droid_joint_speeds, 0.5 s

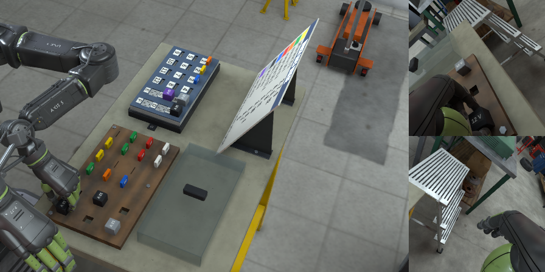R joints 114 36 -72 63 -104 94 -155, 597 -274 282, 0 0 -100, 100 0 0, 96, tips 15 -12 123, 21 106 124, 4 106 125, -13 107 122, -28 104 102. L joints 97 11 -91 110 60 -96 102, 432 -41 22, 0 0 -100, -100 -7 0, 13, tips 15 -27 124, 15 -67 125, 6 -43 74, -10 -41 66, -22 -39 60. Torso joints 246. Camera 1019 -614 1138, -26 63 -73, 89 45 7

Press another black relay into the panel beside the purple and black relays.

[0.00, 0.00, 0.00, 0.00, 0.00, 0.00, 0.00, 0.00, 0.000, 0.000, 0.000, 0.000, 0.000, 0.000, 0.000, 0.000, 0.000, 0.000, 0.000, 0.000, 0.000, 0.000, 0.000, 0.08, 0.01, 0.10, -0.02, 0.10, -0.06, -0.07, 1.00, 0.004, -0.029, -0.009, 0.005, 0.028, -0.009, 0.000, 0.000, -0.008, 0.000, 0.000, -0.008, 0.000, 0.000, -0.007, 0.000]
